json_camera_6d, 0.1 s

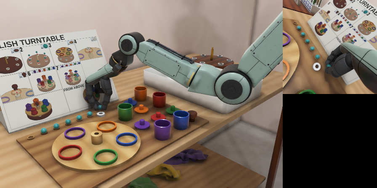R -150 40 997, 1 93 38, -94 -13 33, 9, tips 20 41 149, 31 69 150, 8 70 150, -13 48 77. Base. Camera 1245, -1 -92 -38
{"arm": {"position": [-0.150, 0.040, 0.997], "rotation": [-0.354, 0.357, -0.865, -0.935, -0.126, 0.331], "gripper": 0.009, "thumb": [0.020, 0.041, 0.149], "index": [0.031, 0.069, 0.150], "middle": [0.008, 0.070, 0.150], "ring": [-0.013, 0.048, 0.077]}, "base": [0.000, 0.000, 0.000]}

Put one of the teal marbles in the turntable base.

{"arm": {"position": [-0.150, 0.033, 0.994], "rotation": [-0.354, 0.357, -0.864, -0.935, -0.127, 0.330], "gripper": 0.000, "thumb": [0.020, 0.049, 0.147], "index": [0.030, 0.064, 0.149], "middle": [0.008, 0.066, 0.148], "ring": [-0.013, 0.048, 0.074]}, "base": [0.000, 0.000, 0.000]}
